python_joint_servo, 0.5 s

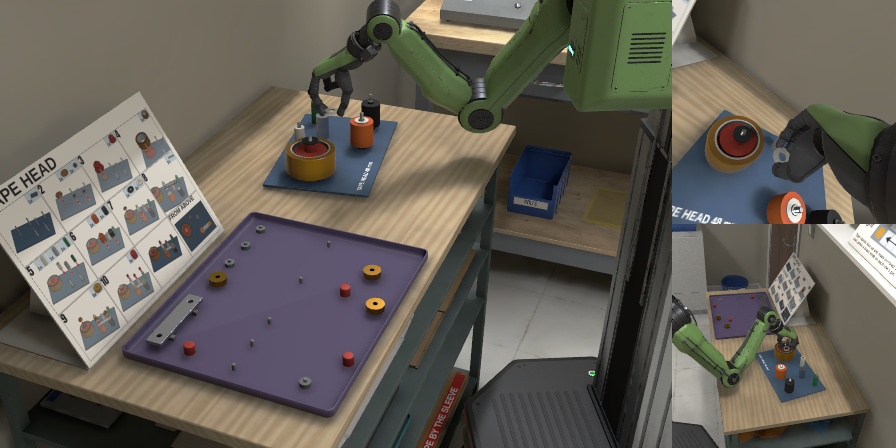R joints 25 14 115 -106 21, 543 -255 126, 0 0 -100, 92 -40 0, 22, tips 15 28 124, 24 64 125, 6 66 125, -10 43 56. Torso joints 687. Base. Camera 589 1433 918, -2 -84 -54, -100 4 -2
arm.servo_j([0.436, 0.241, 2.014, -1.846, 0.374])
arm.gripper.move(0.022)
arm.move_thumb(0.015, 0.028, 0.124)
arm.move_index(0.024, 0.064, 0.125)
arm.move_middle(0.006, 0.066, 0.125)
arm.move_ring(-0.010, 0.043, 0.056)
torso.move(0.687)
base.move(0.000, 0.000, 0.000)

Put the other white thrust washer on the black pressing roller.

arm.servo_j([0.397, 0.332, 2.044, -1.884, 0.525])
arm.gripper.move(0.008)
arm.move_thumb(0.016, 0.040, 0.121)
arm.move_index(0.023, 0.059, 0.124)
arm.move_middle(0.006, 0.060, 0.123)
